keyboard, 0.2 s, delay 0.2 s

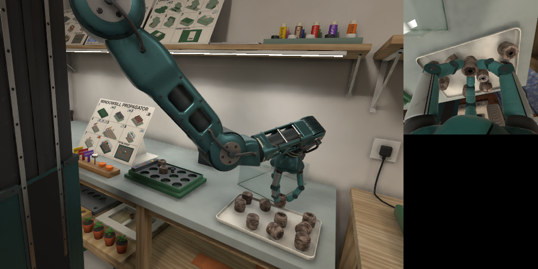R 284 347 673, 0 100 0, 19 0 -98, 30, tips 0 -24 152, 19 11 153, -20 12 153. Base. Camera 421, 2 24 97, 100 -7 0

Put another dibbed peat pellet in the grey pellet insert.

> a42 r8 w21 q2 x16 thumb 0 1 0 index -1 -1 0 middle 1 -1 0
